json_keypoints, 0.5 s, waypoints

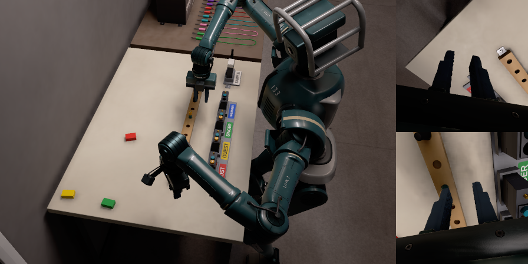R 388 -86 971, -2 -1 -100, -100 -1 2, 30. L 382 409 1055, 1 0 -100, 58 -82 1, 23. Base. Camera 217 989 1995, 11 -65 -75, -98 -18 1
{"right": {"points": [389.5, -85.3, 1090.8, 412.4, -86.0, 970.4, 362.9, -86.3, 971.2]}, "left": {"points": [380.1, 409.5, 1175.5, 394.2, 392.0, 1055.7, 369.6, 426.7, 1055.3]}, "base": [0.0, 0.0, 0.000]}

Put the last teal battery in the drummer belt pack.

{"right": {"points": [431.2, -60.2, 1067.9, 455.0, -60.6, 947.7, 405.4, -60.8, 948.2]}, "left": {"points": [380.2, 409.7, 1175.2, 394.2, 392.1, 1055.4, 369.6, 426.8, 1055.0]}, "base": [-0.1, 0.0, 0.000]}
